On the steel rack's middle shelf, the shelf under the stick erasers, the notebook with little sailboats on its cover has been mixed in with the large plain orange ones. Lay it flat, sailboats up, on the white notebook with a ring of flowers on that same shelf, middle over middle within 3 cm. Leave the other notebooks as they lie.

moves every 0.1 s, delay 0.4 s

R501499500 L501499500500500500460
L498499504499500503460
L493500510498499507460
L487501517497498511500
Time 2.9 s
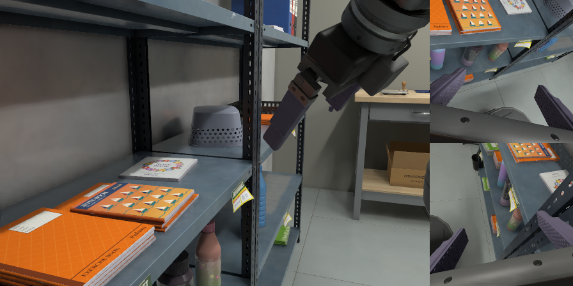C513 R569528511450567446414466537110e662447500 L531520367478568570577468555110e624449342

L481501523495498515500
R500500500 L478502528493499516460
L476504529491499517460
L474506529490499517460
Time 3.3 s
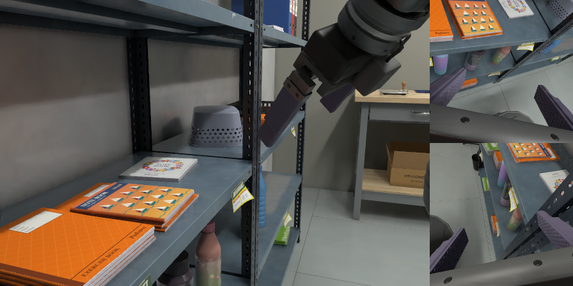C513 R569528511450567446414466537110e663447500 L528520371471568568579477557101e627449341

L473507530489500516460
L472508530488501515500
L471509530487502514500
L470510529486502513500
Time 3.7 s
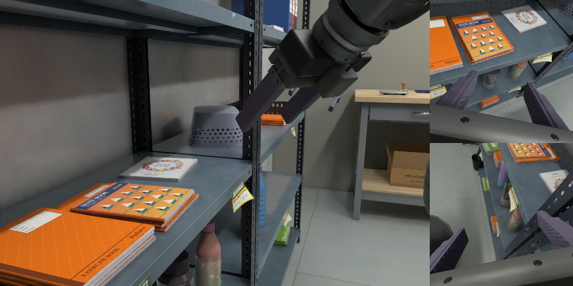C513 R569528511450567446414466537110e662447500 L517522383453566559581505559065e628449340

L470511529486503513500
L470511528485504512500
L470512526484504511500
L470513525484505510500
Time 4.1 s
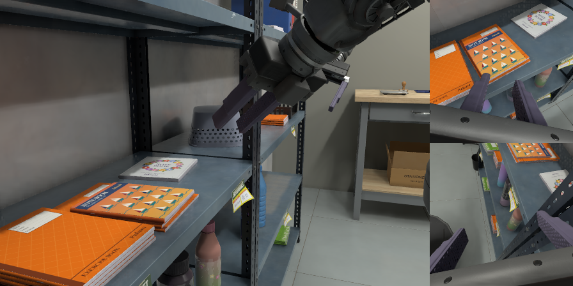C513 R569528511450567446414466537110e662447500 L504526397441566547579532553034e619447345

L471513525485506510500
L471513523484506509500
L471513521483507508500
L472513519484508507500
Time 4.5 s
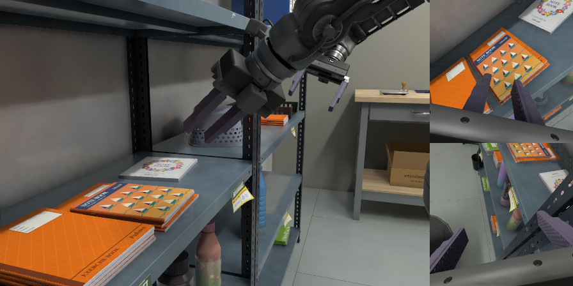C513 R569528511450567446414466537110e662447500 L491532408434565537575555537034e604446356

L473514515484508507500
L474515513484508506500
L475514512484509505500
L480512508486509504500
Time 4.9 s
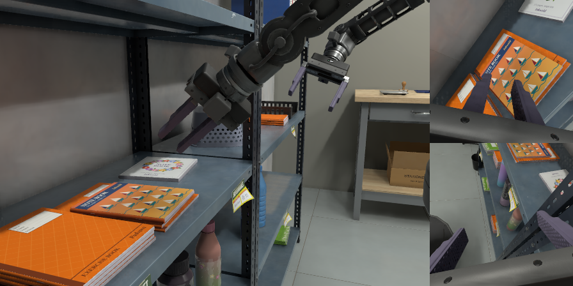C513 R569528512450567446414466537110e663447500 L478538418430565529570570513034e592447374

L485509504490507504500
L491505502494504502500
hold
hold
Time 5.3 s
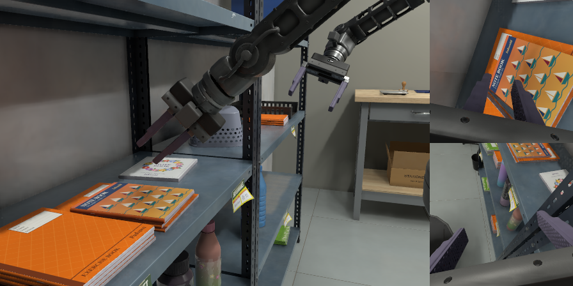C513 R569528512450567446414466537110e663447500 L467544424428566523565575487034e583453387

hold
hold
L501499499
hold
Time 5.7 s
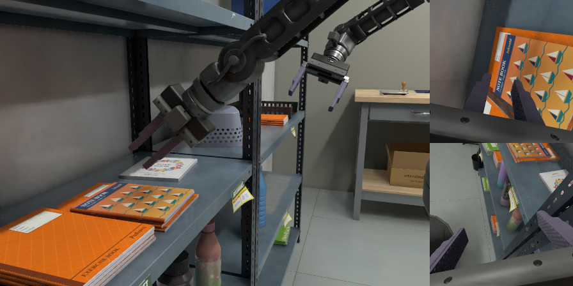C513 R569528511450567446414466537110e663447500 L465546425428566522563575481034e581455389

L502498498
hold
L501499499
hold
L499501500
L493508502
L487517503
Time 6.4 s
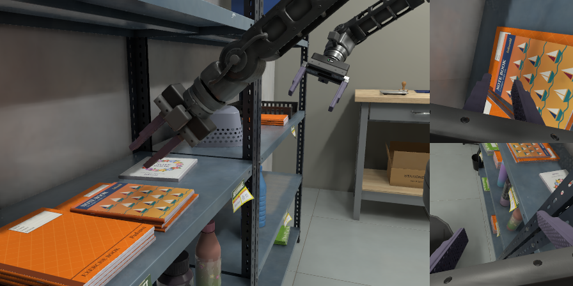C513 R569528511450567446414466537110e663447500 L465546424428566522563575481034e582454388

L481525504
L478528505
L483526504
L492520501
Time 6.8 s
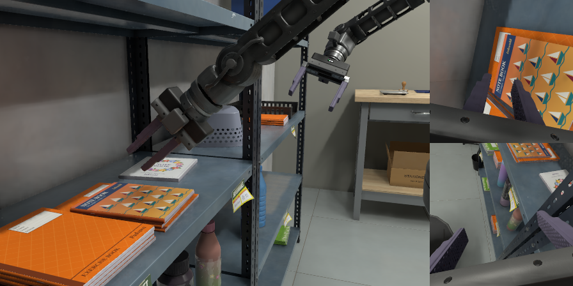C513 R569528511450567446414466537110e663447500 L462550425428566522563575481034e578458390

L503512498
L512507495
L520503493
L526503490e513488502
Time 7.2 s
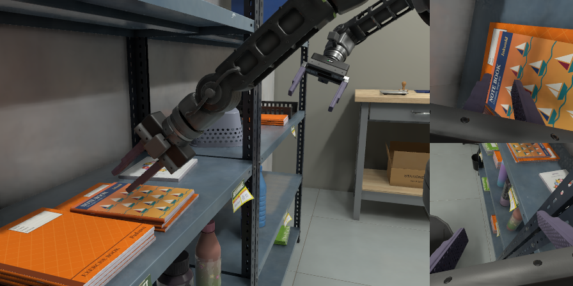C513 R568528511450567446414466537110e663447500 L454561427428566522563575481034e569466392

L527503489e514487502
L526503490e513488499
L524503490
L520503492
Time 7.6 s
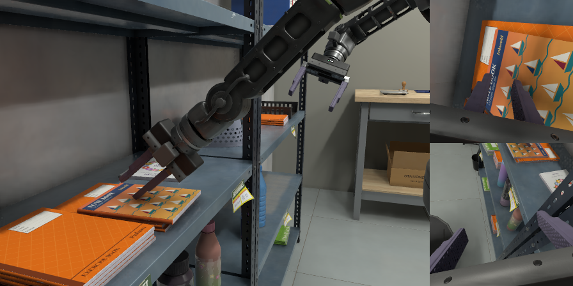C513 R569528511450567446414466537110e663447500 L461562425427565522562576481032e573463392

R501499499 L512503495
hold
hold
L503492497
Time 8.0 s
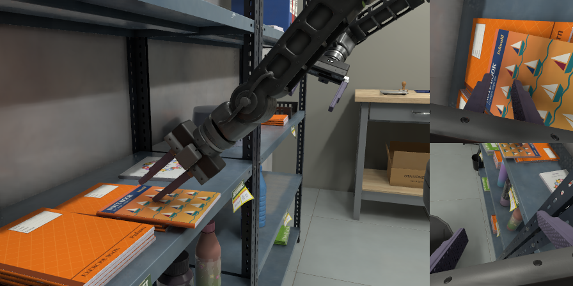C513 R569528511450567446414466537110e662447500 L471562421427565522562576481032e578458392

L505483496500501500500
L512481494502503503500
L523487489505505504500
L533492484507508506500
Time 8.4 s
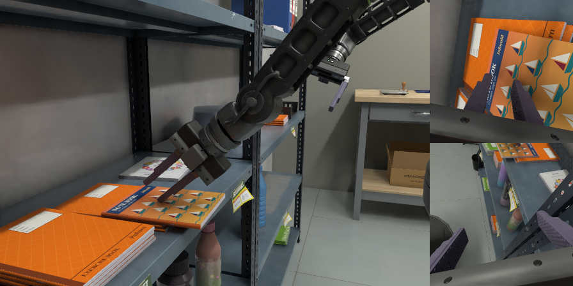C513 R569528511450567446414466537110e663447500 L472561421428566522563575481034e579457391

L540495480509510508500
L545497479510511509500e513495458
L545498480510512508500e511498468
L540502484509511507500
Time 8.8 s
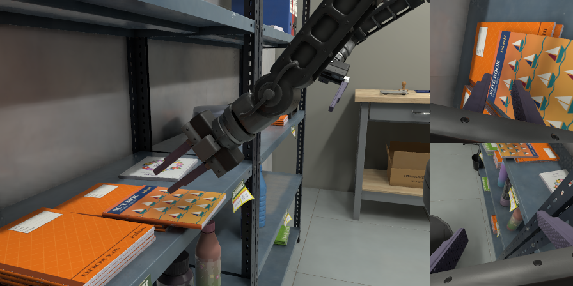C513 R569528511450567445414466537110e663447500 L481556416426559531556580481034e585451377

L533508487508510507500
L521518493507509506500
L510528499506507505500
L499529505505505504500
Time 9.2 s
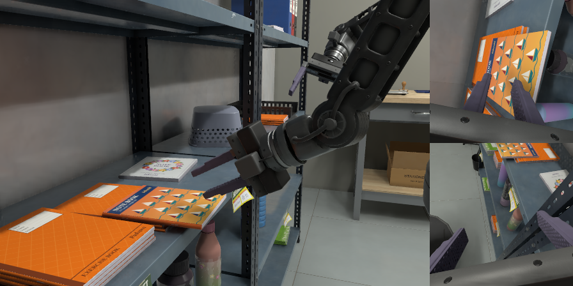C513 R569528511450567446414466537110e663447500 L500555408426544551543589485034e589451363

L491524510504504503500
L487515513
L485506515500501501500
L484501515
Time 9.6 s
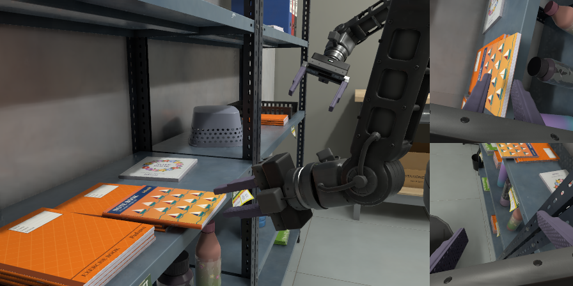C513 R569528511450567446414466537110e663447500 L504565407429533562534593489034e574461365

L486500512
L493500506
L499499502
hold
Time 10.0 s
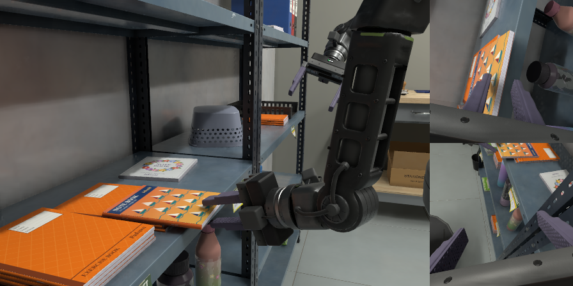C513 R569528511450567446414466537110e663447500 L498570414430531564532594490034e567467370

hold
L501500499500500500466
hold
hold
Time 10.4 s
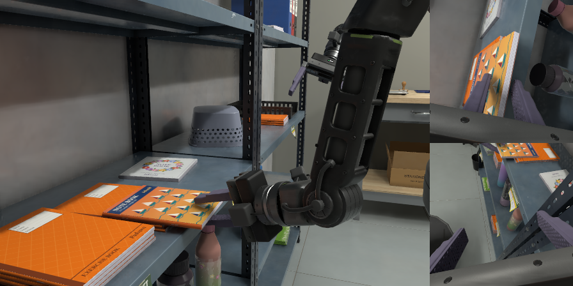C513 R569528511450567446414466537110e663447500 L496570416430531564533594490034e567467371

hold
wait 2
L501500500
L500494500
L499488500
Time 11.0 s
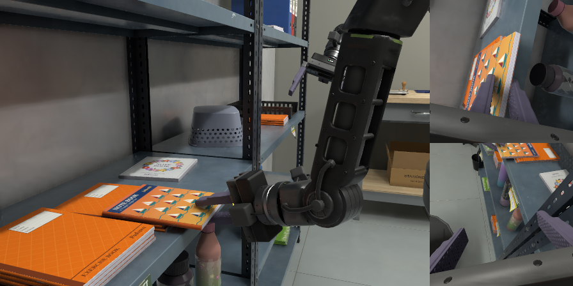C513 R569528511450567446414466537110e663447500 L496569415430531564532594490021e566467370

L499485500e513486500
L498484501
L498484501
L498483500
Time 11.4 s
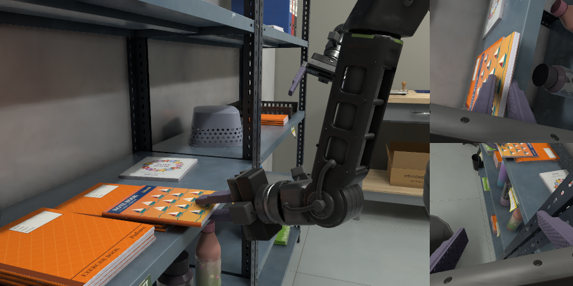C513 R569528511450567446414466537110e663447500 L495567416429530564531595490018e568465370

L498481500
L499478500
L499476501
L498475501
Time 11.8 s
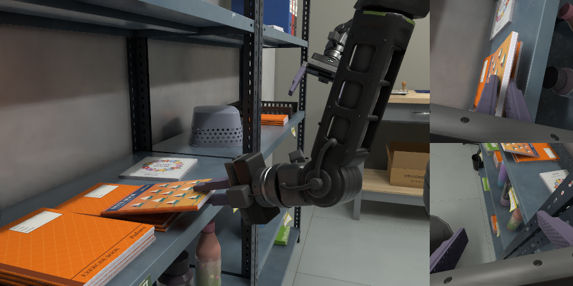C513 R569528511450567446414466537110e662447500 L494560416429530564531595490013e574460369

L500484500
L501493500
hold
L500499500501500501500
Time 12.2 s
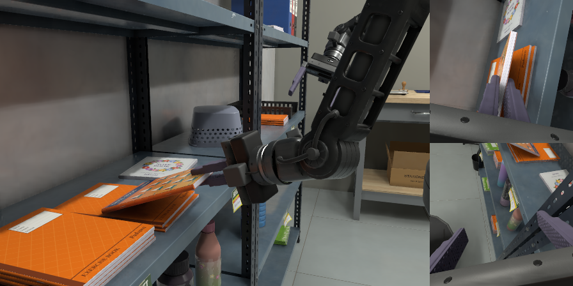C513 R569528511450567446414466537110e663447500 L493551416430532564533594490010e582454365

hold
hold
L499498511500499501500
L497498525
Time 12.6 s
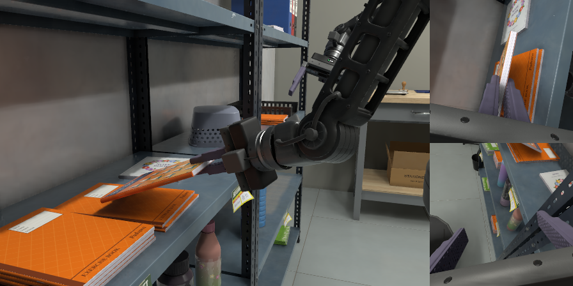C513 R569528511450567446414466537110e663447500 L493548416430532564533594489010e583454365

L495499539500498501500
L494498548
L494498553501498500500e492504532
L494498554501498500500e493505535
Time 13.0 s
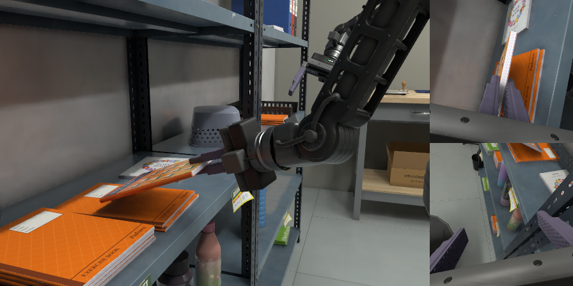C513 R569528511450567446414466537110e663447500 L492548420429531563533594490010e582454367

L494498554500498501500e494506535
L493498553500498501500e496508536
L493497554500498501500e497509537
L494498553500498501500e499511538
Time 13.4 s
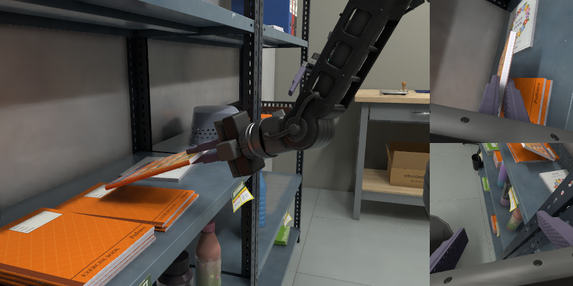C513 R569528511450568446414466537110e663447500 L489548441428531561534594491009e579456380

L494498552501498501500e500513538
L494500550501498501500e501515537
L494504545e501517535
L495509537500499501500
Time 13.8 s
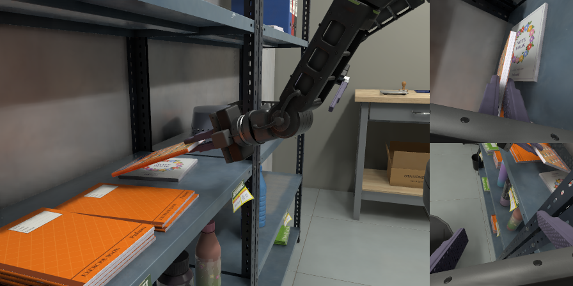C513 R569528511450567446414466537110e663446500 L486548465426532559534594492009e577460396

L497513524
L498514512501499501500
L499509503
hold
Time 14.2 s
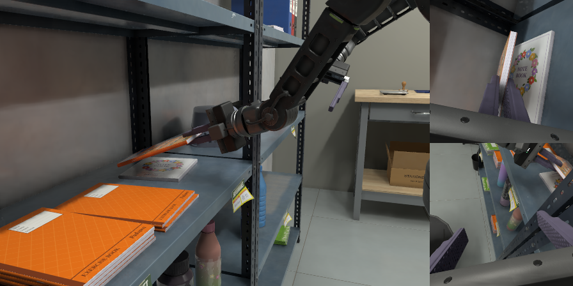C513 R569528512450567446414466537110e663447500 L483550486424531557534594493009e578467411

hold
hold
hold
hold
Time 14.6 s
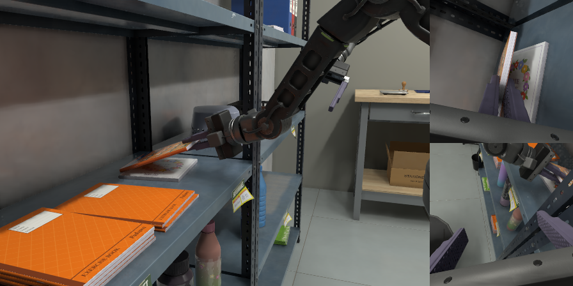C513 R569528512450567446414466537110e663447500 L482555491423531556533594494010e576471415

hold
L500498499
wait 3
L500499498500500500537
hold
L501498499
hold
hold
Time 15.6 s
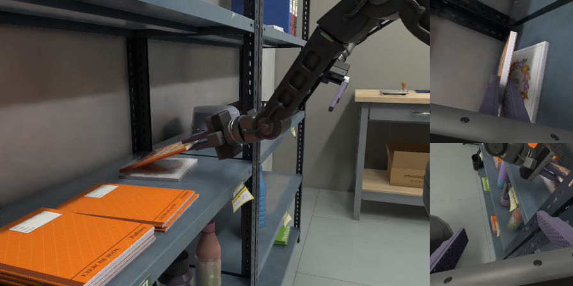C513 R569528512450567446414466537110e663447500 L482555491423531556534594494010e576471415

hold
hold
hold
hold
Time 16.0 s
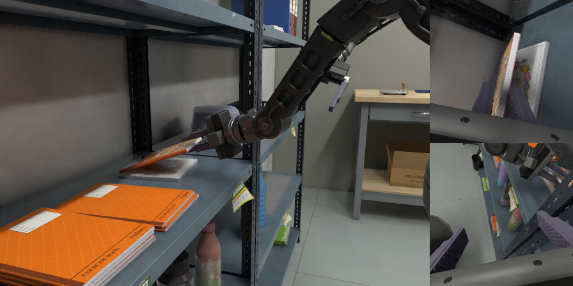C513 R569528512450567446414466537110e663447500 L482555491423531556534594494029e577471415

hold
L500501499499500498500
L500505499499500494500
L499509499498500490500
L498512499497500486500
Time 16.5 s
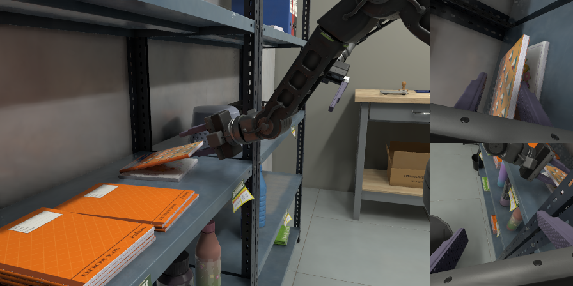C513 R569528512450567446414466537110e663447500 L482555491423531556533594494047e576471415

L501512499497500485500
L507512497498500487500
L513510496498500490500
L518507495499500492500
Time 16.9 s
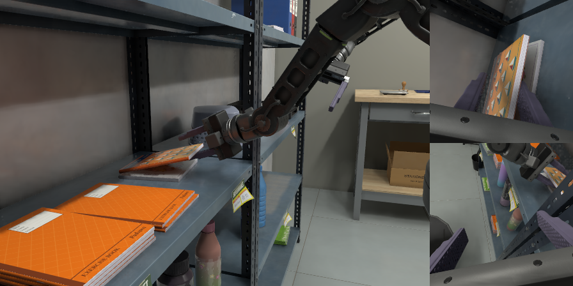C513 R569528512450567446414466537110e663447500 L481558491427541555544589491047e575471413

L524500493499500495500
L531493488499500497500
L537487484500500498500
L541483480e527471485
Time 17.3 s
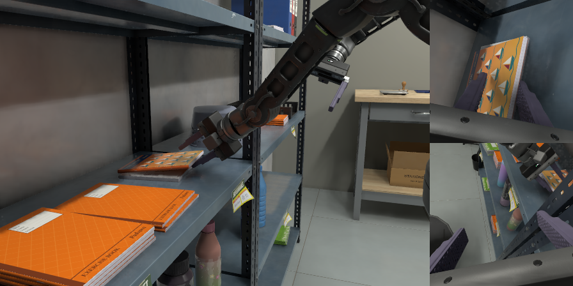C513 R569528512450567446414466537110e663447500 L485564491436556553559580488047e575469410

L544481478e531471483
L545480477e533472480
L544480477e533475478
L543480477e533478475
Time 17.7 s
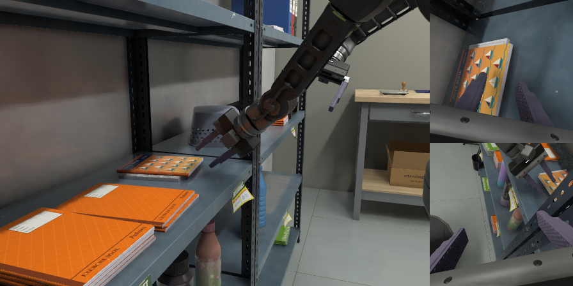C513 R569528512450567445414466537110e663447500 L499560485439558553563577488047e584458405

L538483479e530483476
L530486484
L519491490
L508496495
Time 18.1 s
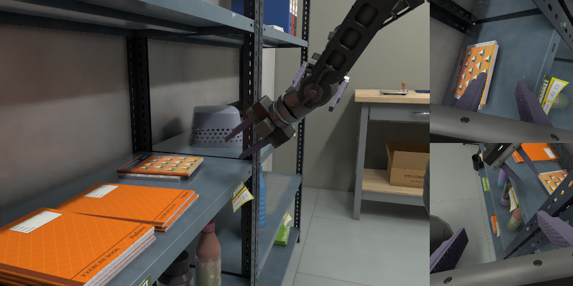C513 R569528512450567445414466537110e662447500 L519552476439558553563577488047e598447395

hold
hold
hold
hold
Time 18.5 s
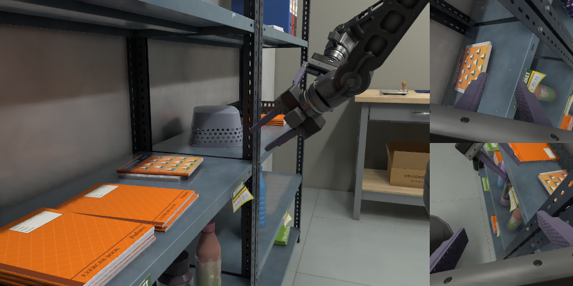C513 R569528511450567445414466537110e662447500 L530547470439559553563577488047e605444388

hold
hold
hold
hold
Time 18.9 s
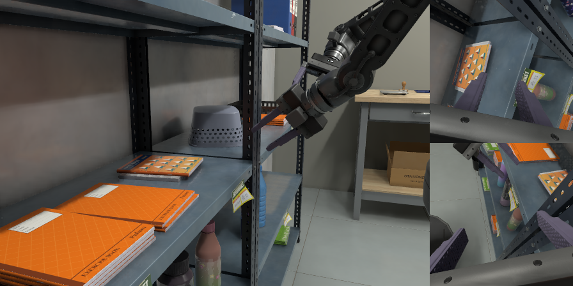C513 R569528511450567446414466537110e662447500 L530547470439559553563577488047e605444389

hold
hold
hold
hold
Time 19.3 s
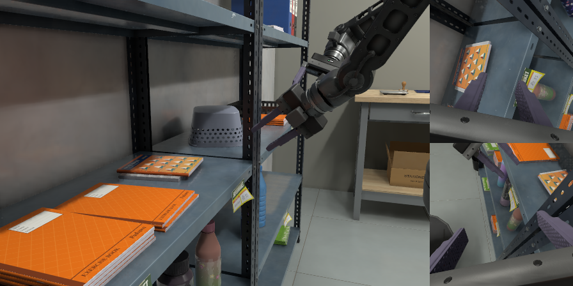C513 R569528511450567446414466537110e662447500 L530547470439559553563577488047e605444389

done
